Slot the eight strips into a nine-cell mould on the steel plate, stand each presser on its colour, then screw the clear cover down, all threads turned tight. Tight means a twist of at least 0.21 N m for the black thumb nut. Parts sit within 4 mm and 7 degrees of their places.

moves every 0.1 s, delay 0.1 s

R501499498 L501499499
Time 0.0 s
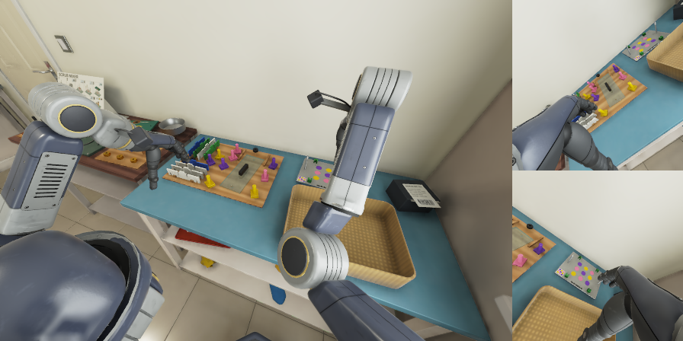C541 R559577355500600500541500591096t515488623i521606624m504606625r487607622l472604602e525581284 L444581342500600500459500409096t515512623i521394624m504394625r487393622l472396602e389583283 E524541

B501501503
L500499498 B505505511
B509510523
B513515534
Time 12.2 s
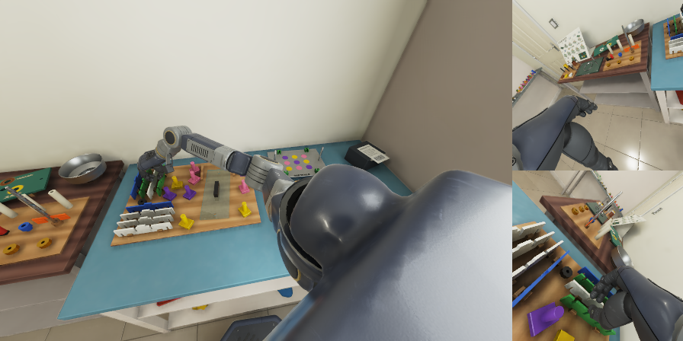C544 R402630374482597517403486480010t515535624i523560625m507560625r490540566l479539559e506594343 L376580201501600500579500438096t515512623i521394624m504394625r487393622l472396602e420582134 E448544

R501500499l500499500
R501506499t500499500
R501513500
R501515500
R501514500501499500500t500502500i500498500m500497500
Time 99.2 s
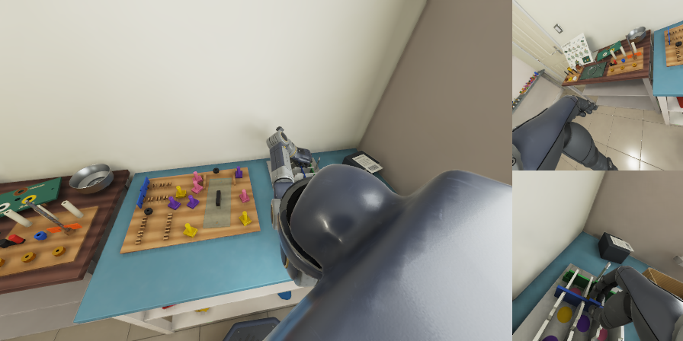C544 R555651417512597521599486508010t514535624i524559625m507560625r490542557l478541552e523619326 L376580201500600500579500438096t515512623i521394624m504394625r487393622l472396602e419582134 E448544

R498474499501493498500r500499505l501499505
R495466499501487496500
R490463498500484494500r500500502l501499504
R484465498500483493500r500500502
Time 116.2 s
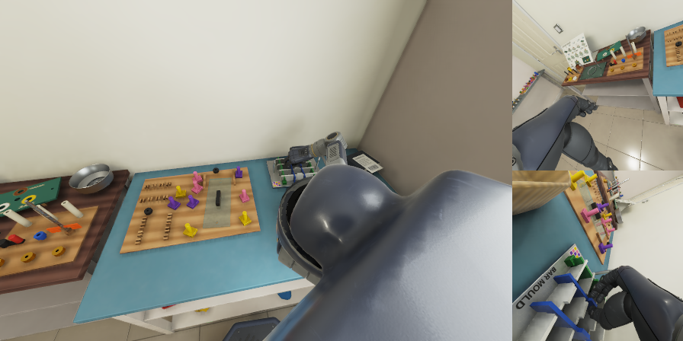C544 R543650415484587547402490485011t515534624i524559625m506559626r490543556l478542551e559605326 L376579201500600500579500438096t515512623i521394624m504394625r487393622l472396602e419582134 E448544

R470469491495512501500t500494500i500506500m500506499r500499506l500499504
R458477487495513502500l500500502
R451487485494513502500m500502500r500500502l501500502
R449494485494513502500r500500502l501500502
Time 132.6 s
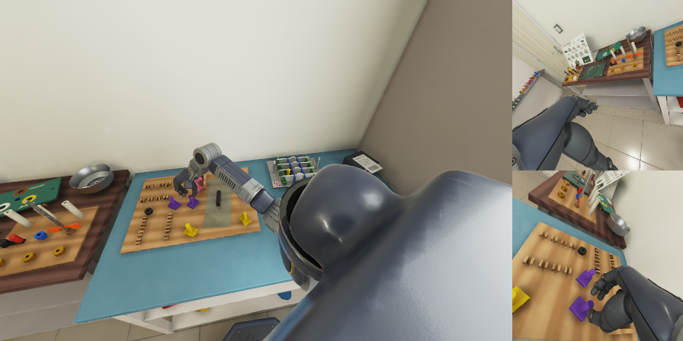C544 R434645366500600500403500522022t515528624i524565625m506565625r490541565l478539560e520621323 L376580201501600500579500438096t515512623i521394624m504394625r487393622l472396602e420582134 E448544

R501499500
hold
R501500499
R501504499500499500500
R501508499
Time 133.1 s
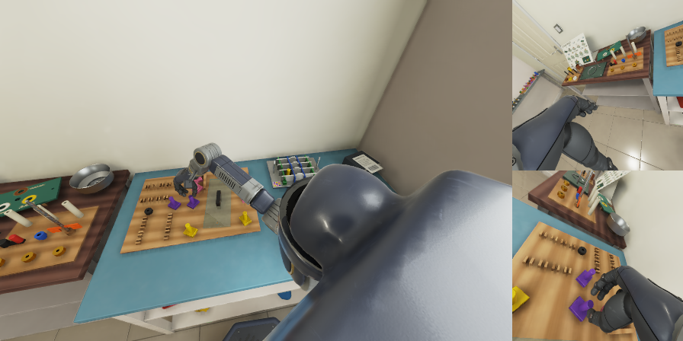C544 R434645366500600500403500522022t515528624i524565625m506565625r490541565l478539560e520621323 L376580201501600500579500438096t515512623i521394624m504394625r487393622l472396602e420582134 E448544

R501509499
R501509500t500504500i500496500m501496500
R501508500t500505500i500495500m501495500
R501507499t500505500i500495500m500495500
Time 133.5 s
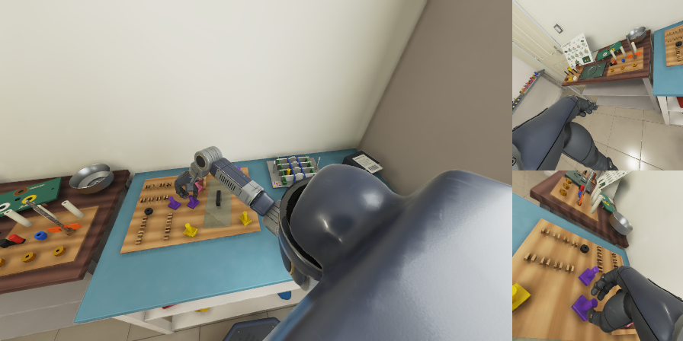C544 R434648366500600500402500522022t515528624i524565625m506565625r490541565l478539560e520622322 L376580201501600500579500438096t515512623i521394624m504394625r487393622l472396602e420582134 E448544

Rt500505500i500495500m500494500
R501501500t500505500i500495500m500495500
Rt499500500i500494500m500499500
Rt500504498i499498499m500498498l501500499
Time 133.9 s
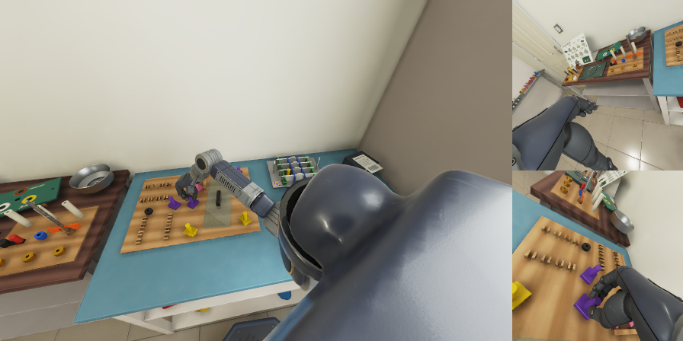C544 R434651366500600500402500522010t515534625i524559626m507559626r490541565l478539560e520622321 L376580201501600500579500438096t515512623i521394624m504394625r487393622l472396602e420582134 E448544

R501499500t501509497i499497498m499496498r500500498l501501498
R501493500t501510497i499498498r500500497l501500497
R501484500500500501500r500500497l501500497
R503474500500501501500i499496499r500500497
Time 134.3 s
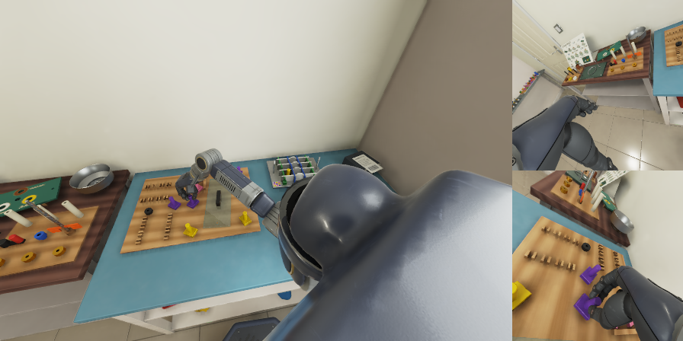C544 R434650366500600500402500522008t515535624i524558625m506558625r490541564l479539558e520622321 L376580201501600500579500438096t515512623i521394624m504394625r487393622l472396602e420582134 E448544

R507466502500504500500r500500497l500500497
R519464506500507500500
R532467510500509500500r500500497l500500498e514496506
R543477513500510500500m500496498l500501498
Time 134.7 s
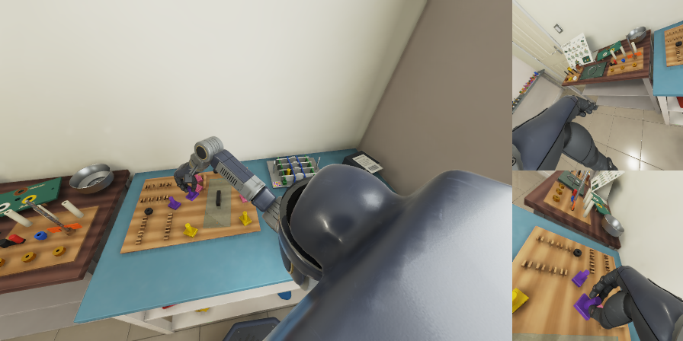C544 R438637368500600500404500527008t515535624i524558626m506558626r490540560l479539555e521620324 L376580201501600500579500438096t515512623i521394624m504394625r487393622l472396602e420582134 E448544

R549487515500511500500t501509497i499495498m500495498r500501498
R551495517499511500500t501510497i499494498r500501498l500501498
R551498517499510500500t501511497
R551500516500510499500r500501499l500501499
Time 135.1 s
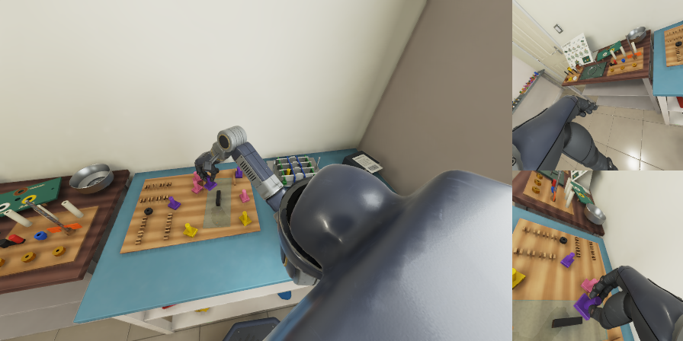C544 R458630374499600500410499543008t515535624i524558625m506558625r490541558l478540552e529622322 L376579201500600500579500438096t515512623i521394624m504394625r487393622l472396602e420582134 E448544

R551500516500511499500l500501499
R551500516500511500500i498494498r499501499l500501499
R552499517500510500500e517501493
R551499516500510499500
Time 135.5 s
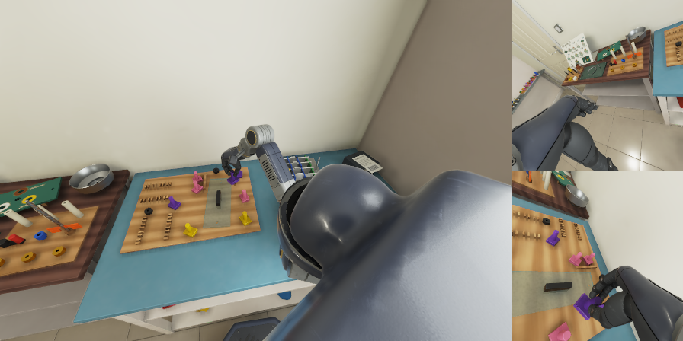C544 R480630381499600500418499557007t515535624i524558625m506558625r490542556l478541551e536624316 L376580201501600500579500438096t515512623i521394624m504394625r487393622l472396602e419582134 E448544

R551500516500511499500t501509497i499495498r500501500
R551500516500511500500t501507498m500496498
R551500516500510500500i499496499
R551499516500510499500
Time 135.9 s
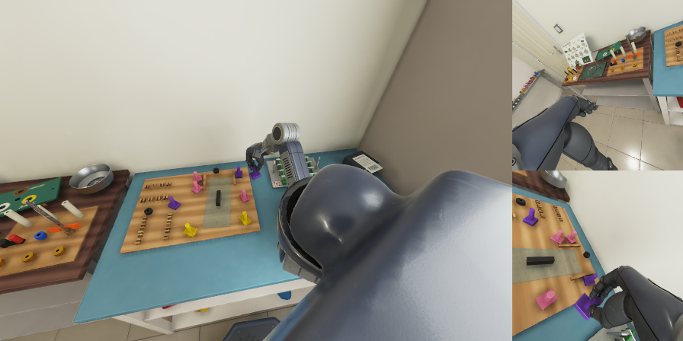C544 R503630389499600500428499569008t515535624i524558625m506558625r490543556l478542551e542624314 L376579201501600500579500438096t515512623i521394624m504394625r487393622l472396602e419582134 E448544

R551499517500511499500
R551499517500511500500e515493502
R551500516500511500500e516492502
R552499516500511500500
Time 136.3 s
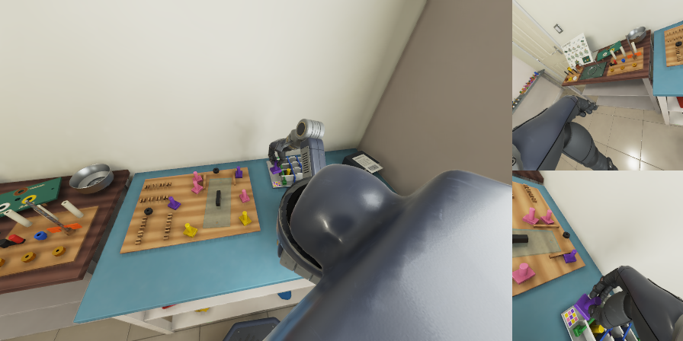C544 R522630395500600500439500579008t515535624i524559626m506558625r490543556l478542551e548622314 L376579201500600500579500438096t515512623i521394624m504394625r487393622l472396602e419582134 E448544

R551499516501510500500
R550502515501510499500t500508497i499495498
R549504515500510499500t500509497
R542508513500509500500t500510497i499494498
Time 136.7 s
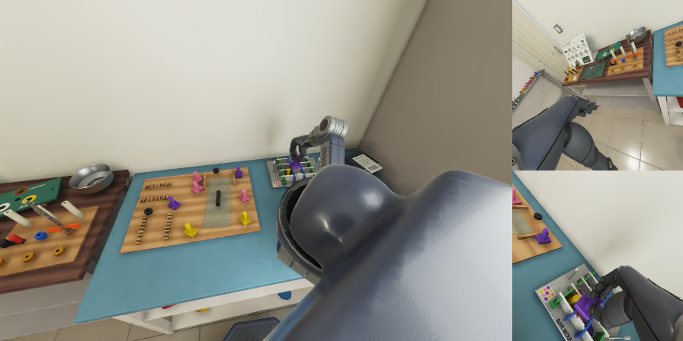C544 R548630403500600500454500589008t515535624i524558626m506558625r490543556l478542551e554618316 L376580201500600500579500438096t515512623i521394624m504394625r487393622l472396602e419582134 E448544

R532513510500507500500t501511497m500495498
R519515505501504499500
R508512502501502499500
R502507499
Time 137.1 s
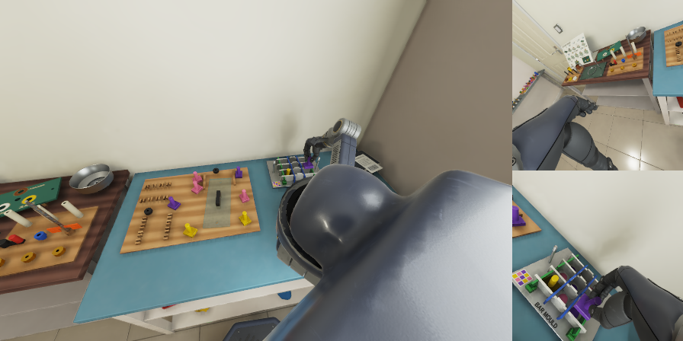C544 R561635408499600499463500593008t515535624i524558625m506558625r490543556l478542551e556615318 L376579201500600500579500438096t515512623i521394624m504394625r487393622l472396602e419582134 E448544

R500502499
hold
hold
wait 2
R500499498
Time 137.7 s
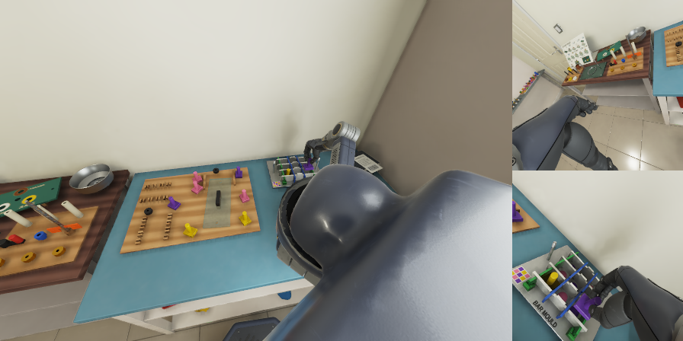C544 R562638408500600500464500593008t515535624i524558625m506558625r490543556l478542551e556616317 L376580201500600500579500438096t515512623i521394624m504394625r487393622l472396602e419582134 E448544

hold
R500499498
R500499499
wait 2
R502501498501501501500
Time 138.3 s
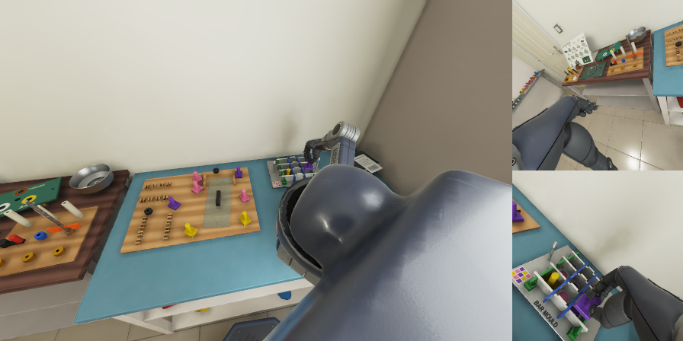C544 R562638408500600500464500593008t515535624i524558625m506558625r490543556l478542551e556616317 L376580201500600500579500438096t515512623i521394624m504394625r487393622l472396602e419582134 E448544

R503504497502502501500
R502505498502501501500
R501504499
R501505499
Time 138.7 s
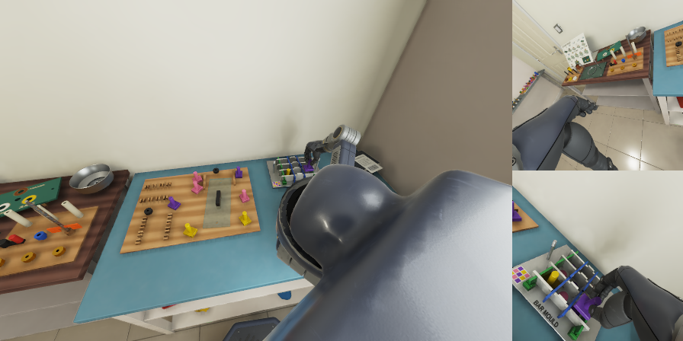C544 R563639408499600502465498594008t515535624i524558625m506558625r490543556l478542551e555618315 L376580201500600500579500438096t515512623i521394624m504394625r487393622l472396602e419582134 E448544

R501506499
R500506499
R500505499
hold
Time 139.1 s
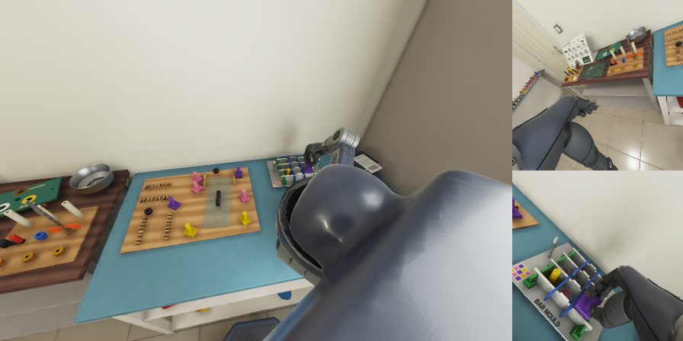C544 R563642407499600502465498594008t515535624i524558625m506558625r490543556l478542551e554618315 L376580201500600500579500438096t515512623i521394624m504394625r487393622l472396602e419582134 E448544

hold
R501500500
hold
hold
R500504499
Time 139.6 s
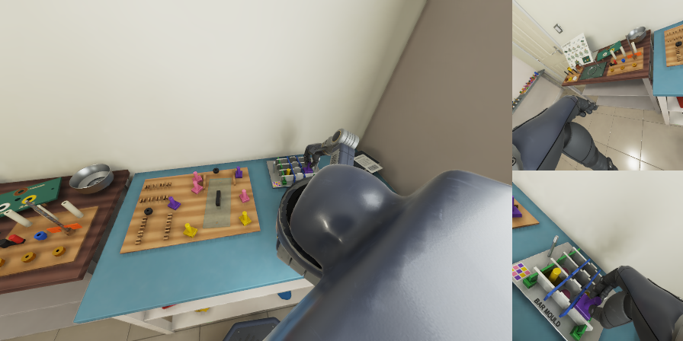C544 R563643408499600502465498594008t515535624i524558625m506558625r490543556l478542551e554619314 L376580201500600500579500438096t515512623i521394624m504394625r487393622l472396602e419582134 E448544

R500509499
R500513499
R501513499t501508498i499495498m500496498
R501511499t500503499i500498499m500499499
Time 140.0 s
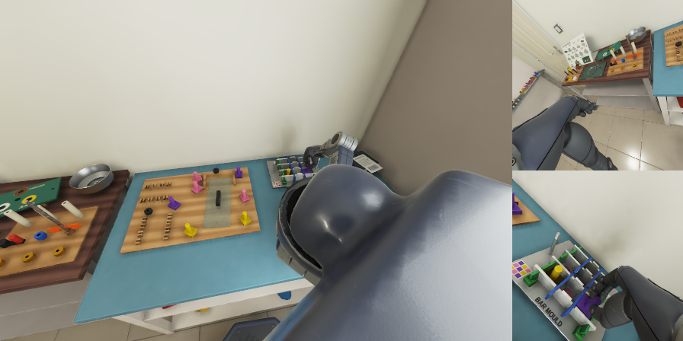C544 R563646408499600502465498594008t515535624i524558625m506558625r490543556l478542551e554619314 L376580201500600500579500438096t515512623i521394624m504394625r487393622l472396602e419582134 E448544

R501507499t500499500i500501500m500501500
R501503499t500498500i500503500m500502500
Rt500497500i500504500m500503500
R500500499t500497500m500503500
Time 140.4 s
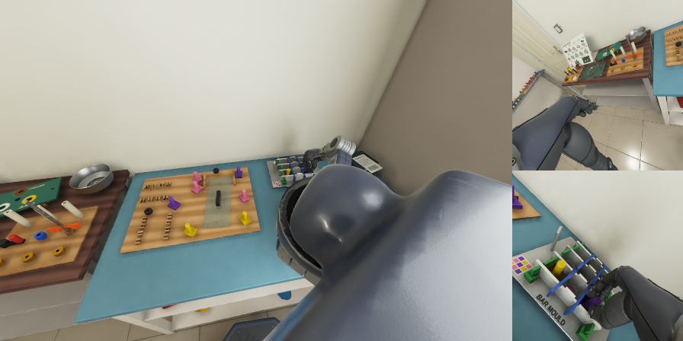C544 R563650408499600502465498594010t515534624i524559625m506559625r490543556l478542551e553620313 L376580201500600500579500438096t515512623i521394624m504394625r487393622l472396602e419582134 E448544

R500499499t500497500e503499498
R500492499t500497500
R500483499t500497500
R492473499500498500500t500499500m500501500r500498503l500499503
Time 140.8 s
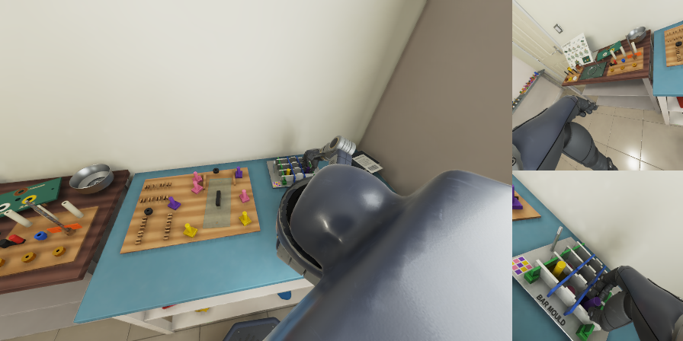C544 R563649408499600502465498594016t515531624i524563625m506562625r490543556l478542551e554620313 L376580201500600500579500438096t515512623i521394624m504394625r487393622l472396602e419582134 E448544

R482468498500496500500t500498500i499503500m500504500r500497504
R467473497500494500500r500498507l501498506
R455482497500492500500l501500504
R449491497499492500500t501499500i500501500r500500504l500500503
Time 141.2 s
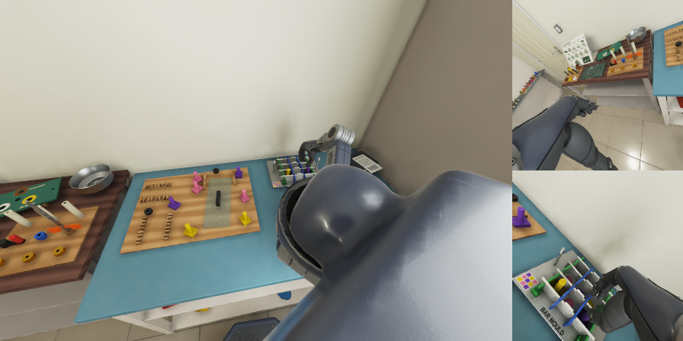C544 R554637407499600502460497592021t514529624i524565625m506565625r490540561l478540554e553619315 L376580201500600500579500438096t515512623i521394624m504394625r487393622l472396602e419582134 E448544

R447496497499492500500r500500502l500500502
R447499496500492500500r500500502
R447499496500492500500e489503503
R447500496500492500500l501500501e490501505
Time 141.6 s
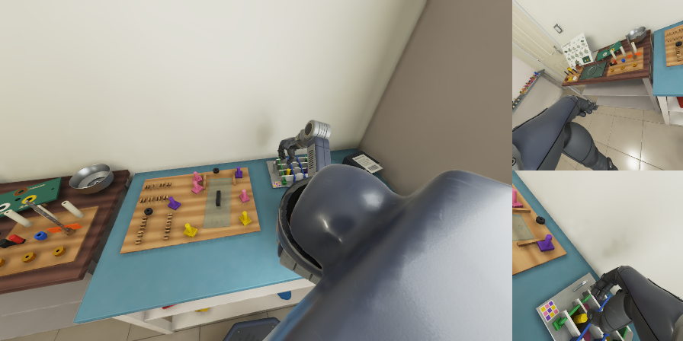C544 R531635406500600502449498586023t515528624i523566625m506566625r490540565l478540558e547620317 L376580201500600500579500438096t515512623i521394624m504394625r487393622l472396602e419582134 E448544

R448499497500492500500
R448499497500492501500
R447499497500492501500l500499501
R447500496500492500500
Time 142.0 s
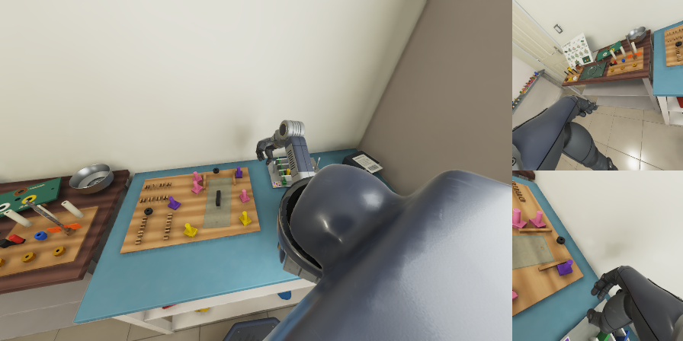C544 R507635405499600501439499579023t515528624i523566625m506566625r490540566l479540559e542620320 L376580201500600500579500438096t515512623i521394624m504394625r487393622l472396602e419582134 E448544

R448500496500493500500
R448499497500493500500
R447499497500492500500
R447499496500492501500
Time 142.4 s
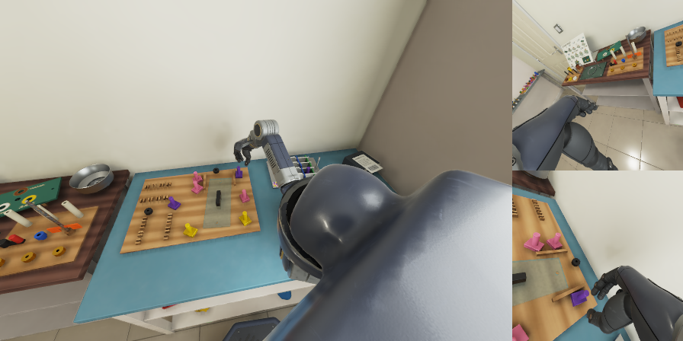C544 R484635404500600501430499572023t515528624i523566625m506566625r490540566l478539560e535618325 L376580201500600500579500438096t515512623i521394624m504394625r487393622l472396602e419582134 E448544

R448499496500492501500e481489515
R448499497500492500500e480486515
R448500497500492500500e476485514
R448501496500493501500
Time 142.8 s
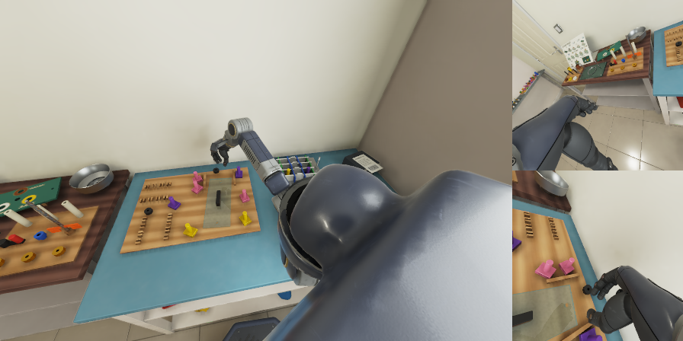C544 R460635402500600500422500562023t515528624i523566625m506566625r490540566l478539560e526613332 L376580201500600500579500438096t515512623i521394624m504394625r487393622l472396602e420582134 E448544

R449504496500493500500
R454510497501493500500
R462515498501494501500
R477516498500496501500
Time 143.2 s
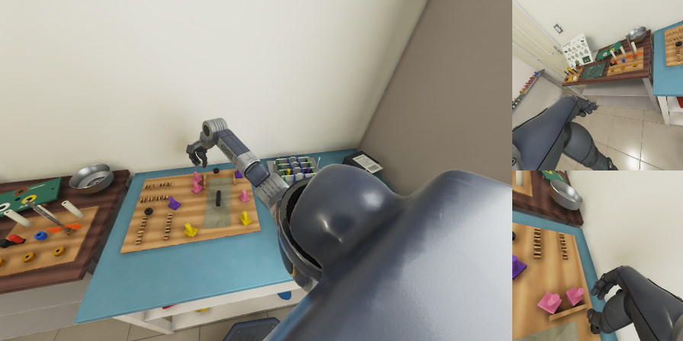C544 R440637401501600500416501554023t515528624i523566625m506566625r490540566l478539560e513607336 L376580201500600500579500438096t515512623i521394624m504394625r487393622l472396602e420582134 E448544

R490514499
R498509499
hold
hold
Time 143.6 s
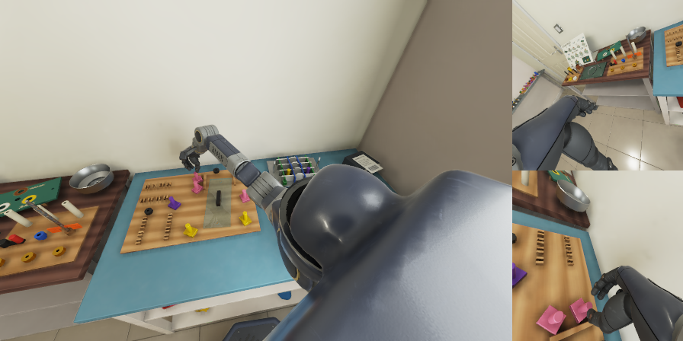C544 R430644400500600500413500550023t515528624i523566625m506566625r490540566l478539560e508606336 L376580201500600500579500438096t515512623i521394624m504394625r487393622l472396602e420582134 E448544

R501499500500499500500
hold
hold
hold
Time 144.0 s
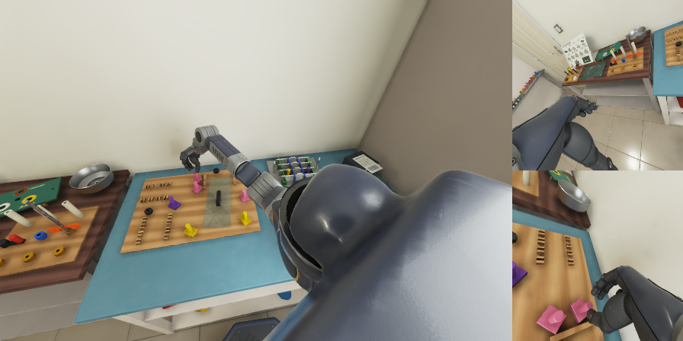C544 R430644401500600500413500549023t515528624i523566625m506566625r490540566l478539560e508606336 L376580201501600500579500438096t515512623i521394624m504394625r487393622l472396602e420582134 E448544

hold
R502499500
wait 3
R501504500
R502508499
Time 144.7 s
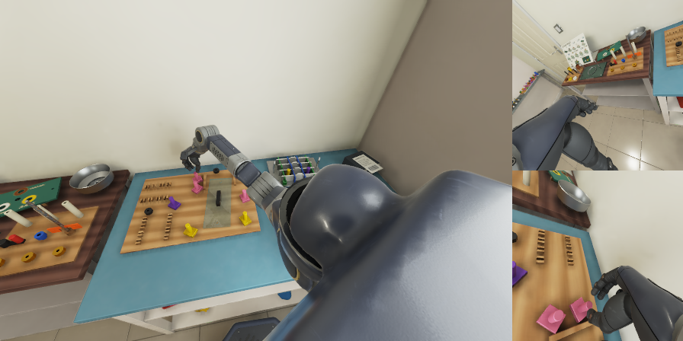C544 R431644401500600500413500549023t515528624i523566625m506566625r490540566l478539560e508606336 L376580201501600500579500438096t515512623i521394624m504394625r487393622l472396602e420582134 E448544

R502510499
R501509500t500503500i500496500m500495500
R500508499t500504500i500495500
R501507499i500495500m500495500
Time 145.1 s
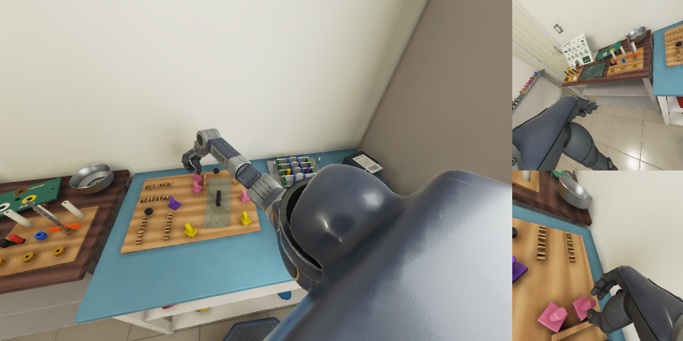C544 R431648401500600500413500549022t515528624i524565625m506565626r490540566l478539560e508607335 L376580201500600500579500438096t515512623i521394624m504394625r487393622l472396602e420582134 E448544

Rt500503500i500495500m500494500
Rt500503500i500495500m500495500
Rt500503500i500495500m500494500
Rt500499500i500499500m500494500
